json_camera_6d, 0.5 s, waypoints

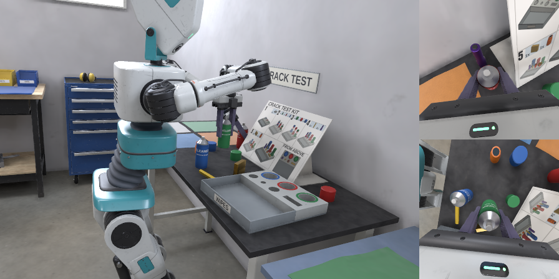R 65 -26 1353, -7 96 28, 79 -11 60, 51. L 187 -17 1636, 55 79 26, 4 28 -96, 51. Base. Camera 489, 8 -96 -28
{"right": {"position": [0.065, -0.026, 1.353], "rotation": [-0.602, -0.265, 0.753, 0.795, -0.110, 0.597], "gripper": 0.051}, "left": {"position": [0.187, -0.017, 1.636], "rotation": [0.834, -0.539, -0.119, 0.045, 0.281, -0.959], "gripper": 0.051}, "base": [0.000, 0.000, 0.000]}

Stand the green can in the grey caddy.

{"right": {"position": [0.176, 0.009, 1.208], "rotation": [-0.603, -0.258, 0.755, 0.795, -0.114, 0.596], "gripper": 0.044}, "left": {"position": [0.187, -0.017, 1.636], "rotation": [0.834, -0.538, -0.119, 0.045, 0.281, -0.959], "gripper": 0.046}, "base": [0.000, 0.000, 0.000]}
